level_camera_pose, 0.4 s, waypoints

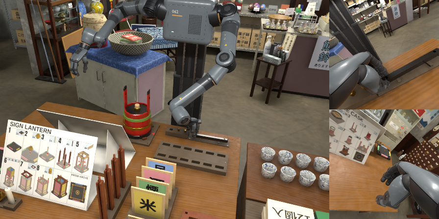R -468 661 1500, 0 100 0, -60 0 -80, 38, tips 17 19 123, 26 74 125, 6 74 124, -13 40 67. L 203 907 1254, 26 96 -2, -27 6 -96, 7, tips 17 -33 123, 24 -57 125, 6 -56 124, -13 -40 63. Base. Camera 938, 2 51 86, 100 -4 0
R383665625500600500440500420038t500500500i500500500m500500500r500500500 L551727563526596498473506404007t500500500i500500500m500500500r500500500 B500500500

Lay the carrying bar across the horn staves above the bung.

R383665625500600500440500420039i500499500r500500499 L551726563526596498472506404000t505465483i498519492m500516491r500500496
